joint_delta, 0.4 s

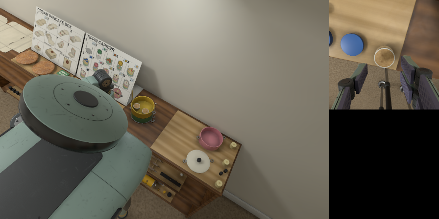R joints -116 99 73 132 72 97 -32, 450 249 84, 0 0 -100, 22 -97 0, 52. Torso joints 552. Base. Camera -34 -275 1037, 57 21 -79, 52 -84 15

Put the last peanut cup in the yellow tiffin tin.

R498473563521561470495500 B500500500
